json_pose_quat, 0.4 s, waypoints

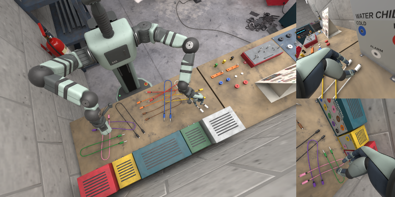R 494 -222 320, -40 -21 -89, 90 8 -42, 12, tips 13 22 105, 13 56 105, 5 37 62, -8 34 56. L 567 389 102, 49 -3 -87, -14 -99 -4, 12, tips 12 -22 104, 12 -56 105, 5 -37 62, -8 -34 55. Base. Camera 732 -5 1092, -35 8 -93, 41 91 -8
{"right": {"position": [0.494, -0.222, 0.320], "rotation": [0.083, -0.644, -0.729, 0.216], "gripper": 0.012, "thumb": [0.013, 0.022, 0.105], "index": [0.013, 0.056, 0.105], "middle": [0.005, 0.037, 0.062], "ring": [-0.008, 0.034, 0.056]}, "left": {"position": [0.567, 0.389, 0.102], "rotation": [0.002, -0.964, 0.074, -0.255], "gripper": 0.012, "thumb": [0.012, -0.022, 0.104], "index": [0.012, -0.056, 0.105], "middle": [0.005, -0.037, 0.062], "ring": [-0.008, -0.034, 0.055]}, "base": [0.000, 0.000, 0.000]}

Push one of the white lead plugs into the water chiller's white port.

{"right": {"index": [0.013, 0.056, 0.106], "ring": [-0.008, 0.033, 0.056]}, "left": {"position": [0.574, 0.401, 0.051], "rotation": [0.041, -0.951, -0.060, -0.301], "middle": [0.005, -0.037, 0.063], "ring": [-0.008, -0.033, 0.056]}}
